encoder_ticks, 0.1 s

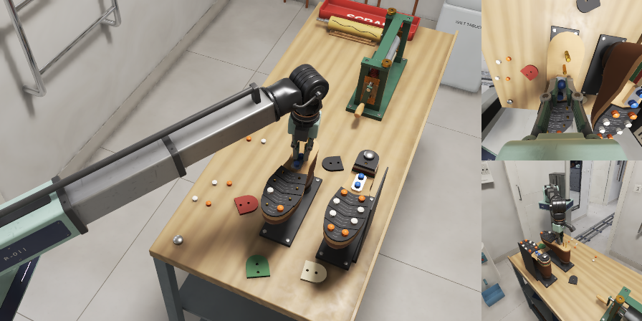R joints -36 98 212 212 0 -98 133, 760 512 195, 1 0 -100, 99 -13 1, 14. Torso joints 622. Base. Camera 740 -410 1210, -10 65 -75, 99 13 -1
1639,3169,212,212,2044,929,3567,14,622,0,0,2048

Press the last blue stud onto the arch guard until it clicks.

1640,3169,212,212,2044,929,3567,29,623,0,0,2048
